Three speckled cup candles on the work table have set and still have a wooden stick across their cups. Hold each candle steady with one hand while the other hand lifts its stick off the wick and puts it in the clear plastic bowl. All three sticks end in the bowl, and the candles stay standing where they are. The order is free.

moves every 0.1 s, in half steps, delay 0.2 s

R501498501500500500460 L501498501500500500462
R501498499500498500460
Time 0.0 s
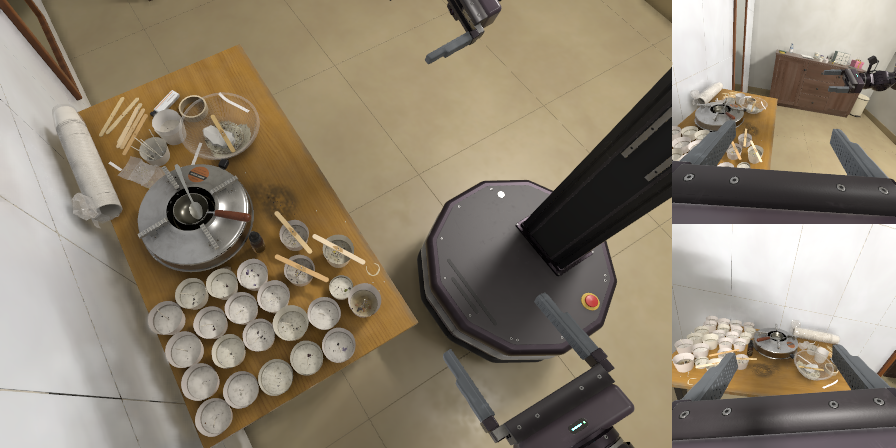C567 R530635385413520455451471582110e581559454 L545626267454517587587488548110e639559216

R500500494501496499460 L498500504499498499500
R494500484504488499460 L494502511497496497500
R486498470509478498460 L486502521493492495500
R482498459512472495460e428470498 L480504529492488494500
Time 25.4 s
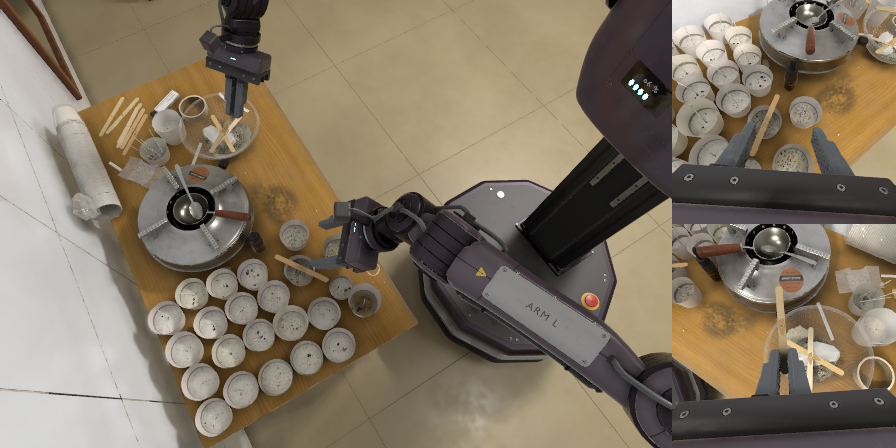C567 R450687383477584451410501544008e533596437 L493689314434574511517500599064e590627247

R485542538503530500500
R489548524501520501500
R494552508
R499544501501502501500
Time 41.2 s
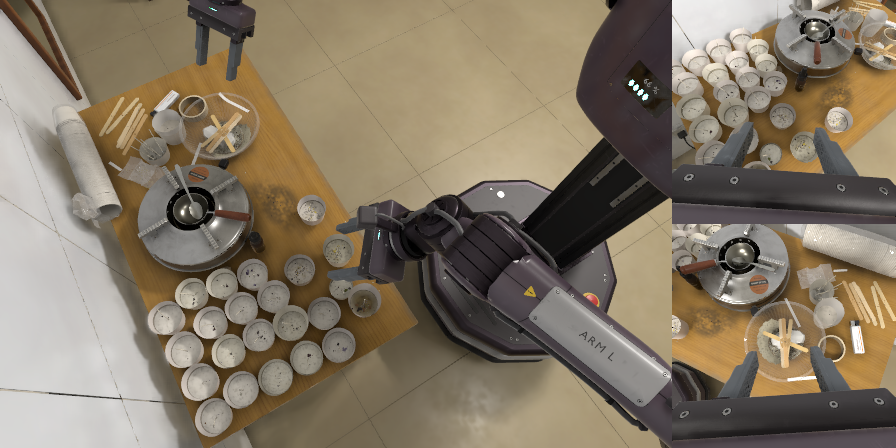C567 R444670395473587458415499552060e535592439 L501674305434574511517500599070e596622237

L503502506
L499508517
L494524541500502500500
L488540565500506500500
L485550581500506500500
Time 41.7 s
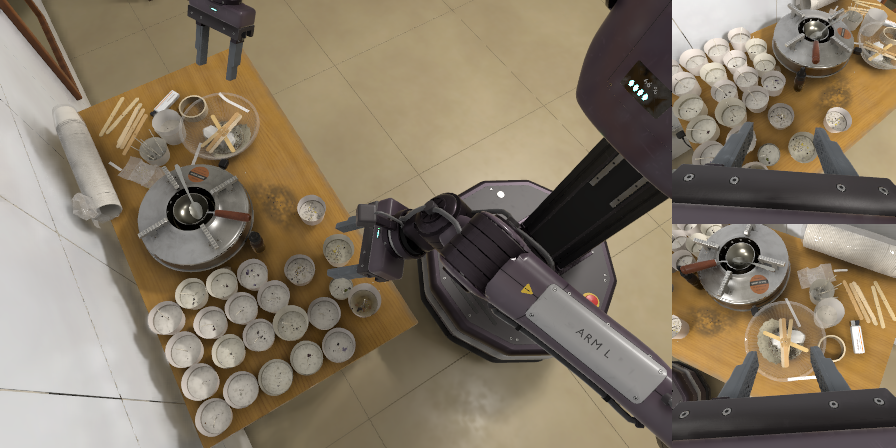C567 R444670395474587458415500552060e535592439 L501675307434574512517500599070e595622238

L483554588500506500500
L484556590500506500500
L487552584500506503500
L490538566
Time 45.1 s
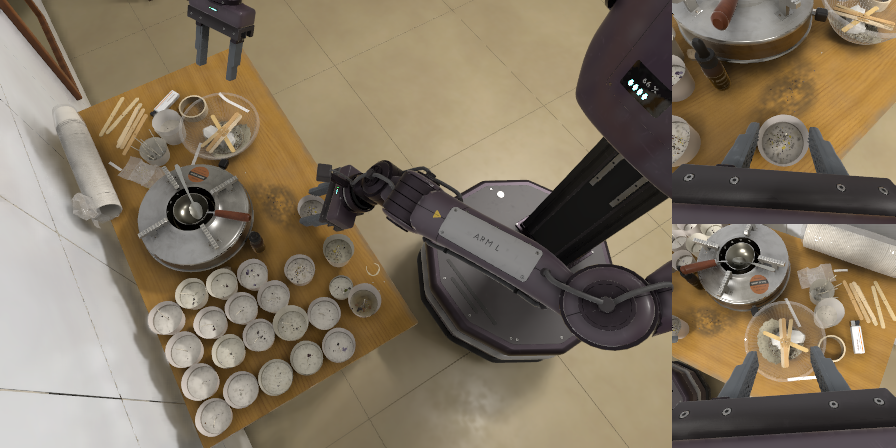C567 R444670395474587457415500552060e535592439 L487707340435574517525500597056e581631272

L480488466
L478494461
L483502467
L490508480
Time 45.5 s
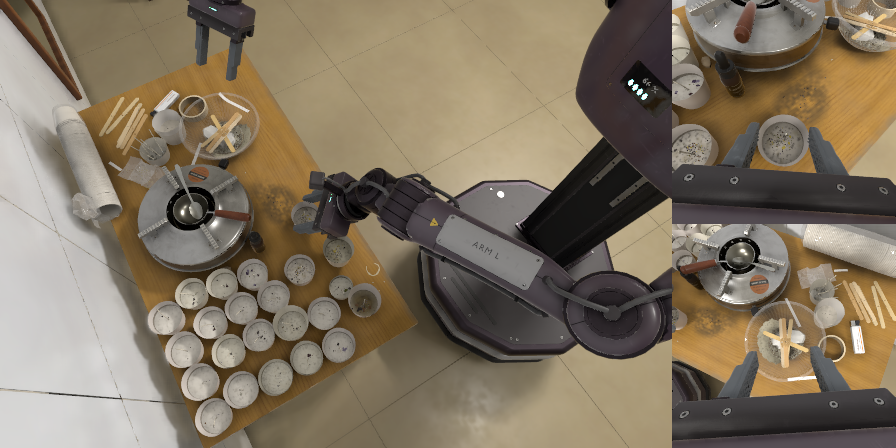C567 R444670395474587458415500552060e535592439 L483705334435574517525500597056e581630270

L495508488
L500506494
hold
L501500499
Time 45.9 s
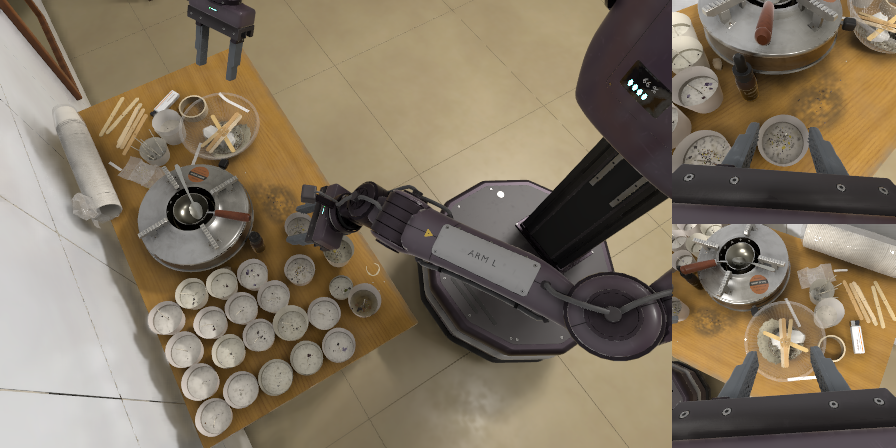C567 R444670395474587457415500552060e535592439 L481707330435574517525500597056e580629270

hold
hold
L503500500500500500515
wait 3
L501496499
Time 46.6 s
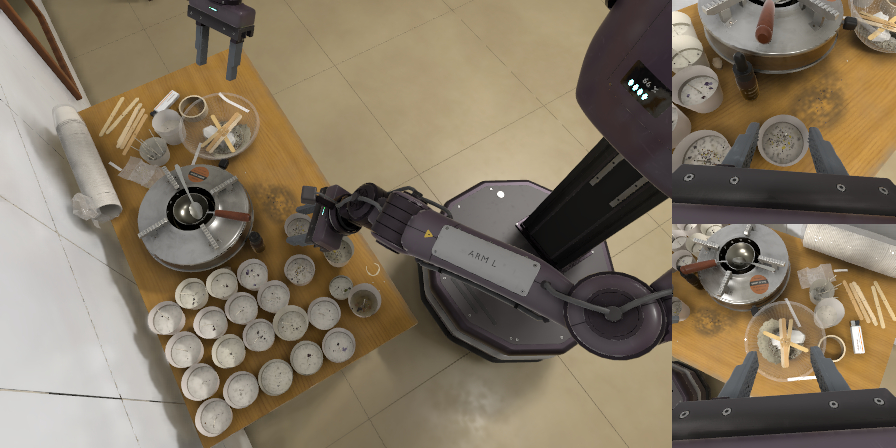C567 R444670395474587457415500552060e535592439 L481707330435574517525500597056e581629270

R504496499
hold
hold
hold
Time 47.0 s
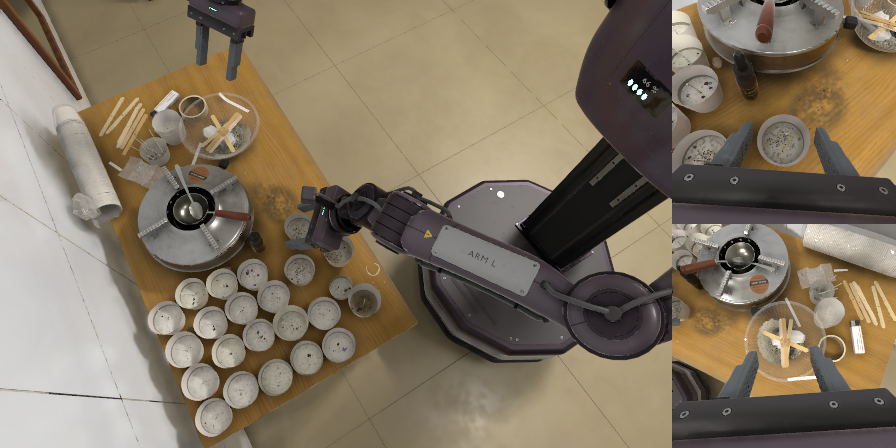C567 R444670395474587458415500552060e535592439 L481707330435574517525500597071e581629270

L504494499
L507490499
L516476497
L523462495
L530448492
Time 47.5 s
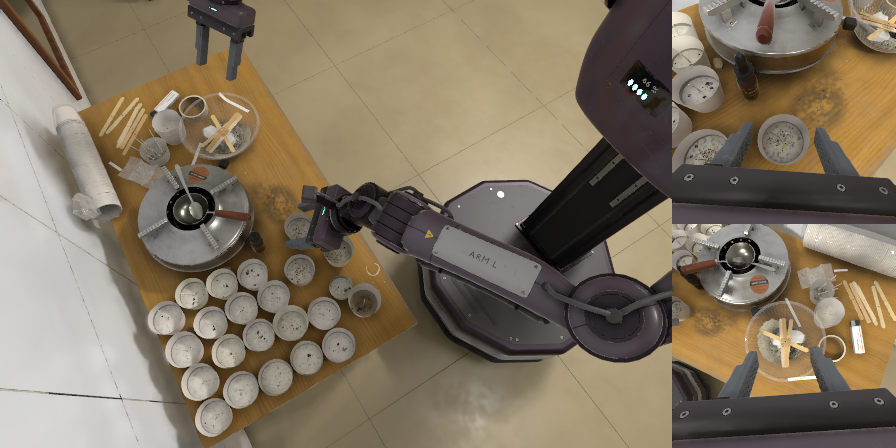C567 R444670395474587457415500552060e535592439 L481706330435574517525500597071e581629269

L534436490
L542420489
L546408488
L546406488e515488462
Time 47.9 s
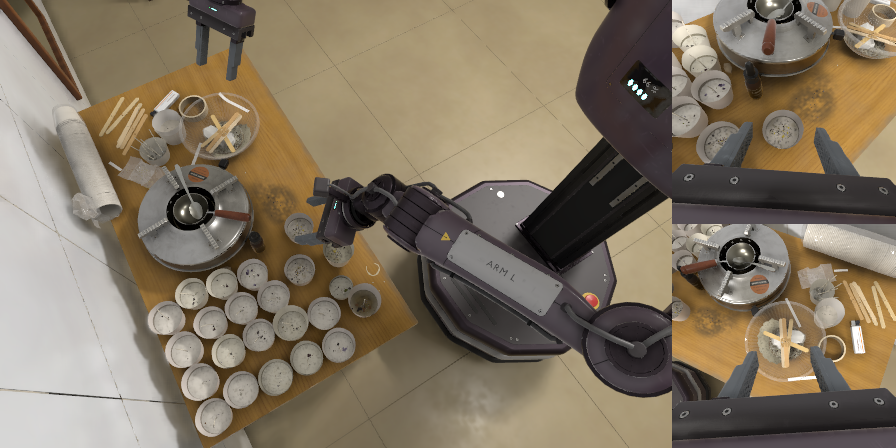C567 R444670394474587457415500552060e535592439 L487696329435574517525500597071e583626259

L542414489
L531440493
L519464494
L509484498
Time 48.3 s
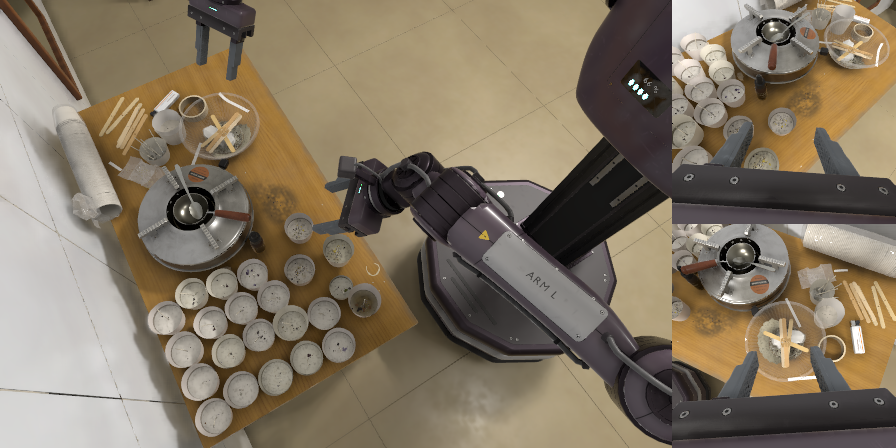C567 R444670394474587457415500552060e535592439 L497676326435574517525500597071e586623250

hold
hold
hold
hold
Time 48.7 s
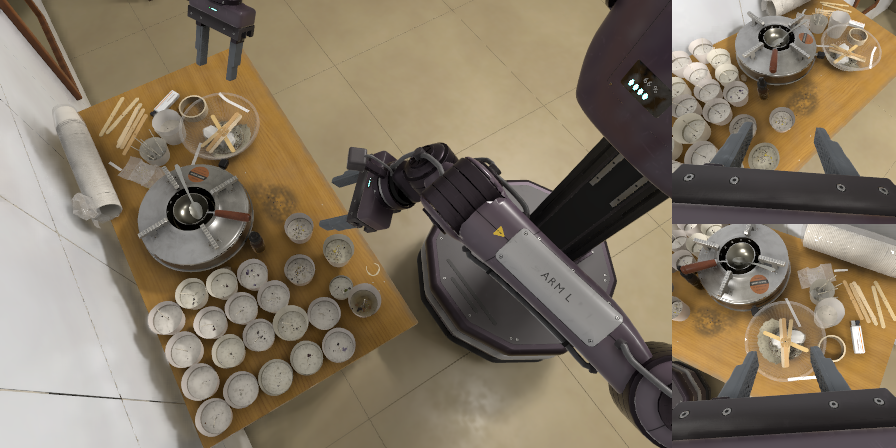C567 R444670395474587457415500552060e535592439 L499672326435574517525500597071e586622249

hold
hold
hold
hold
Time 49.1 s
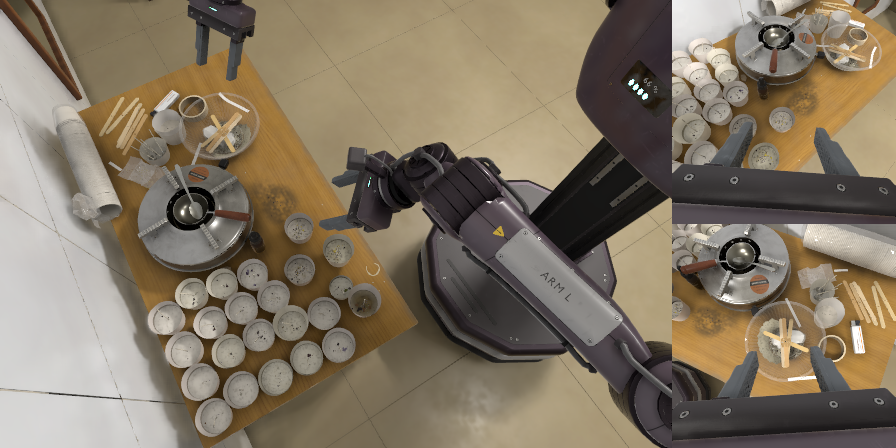C567 R444670394474587458415500552060e535592439 L499672326435574517525500597071e586622249

hold
hold
hold
hold
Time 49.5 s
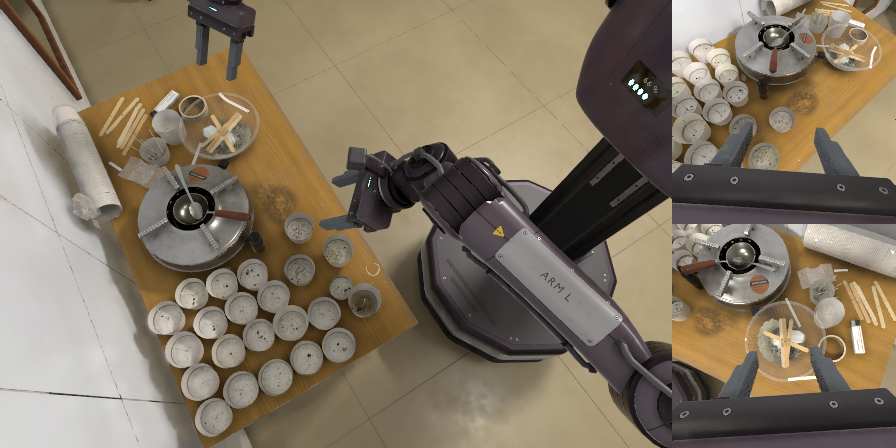C567 R444670394474587457415500552060e535592439 L499672326435574517525500597071e586622249

done
